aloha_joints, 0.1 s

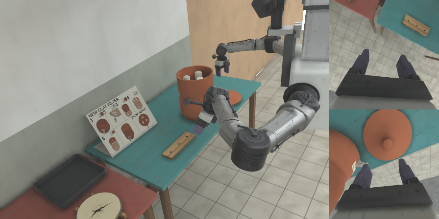R joints 78 68 -85 74 87 -83 38, 531 -567 223, 0 0 -100, -52 -85 0, 68. L joints 115 72 -105 137 76 -79 67, 424 301 379, 47 0 -88, 0 -100 0, 70. Torso joints 350. Base. Camera 83 1254 1086, 40 -76 -51, -91 -38 -14
[2.004, 1.256, -1.828, 2.397, 1.325, -1.374, 1.169, 0.74, 1.365, 1.187, -1.482, 1.292, 1.524, -1.447, 0.657, 0.72, 0.350, 0.000, 0.000, 0.000]

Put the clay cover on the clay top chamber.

[2.003, 1.257, -1.828, 2.397, 1.323, -1.374, 1.169, 0.74, 1.267, 1.160, -1.525, 1.217, 1.539, -1.306, 0.438, 0.72, 0.350, 0.000, 0.000, 0.000]
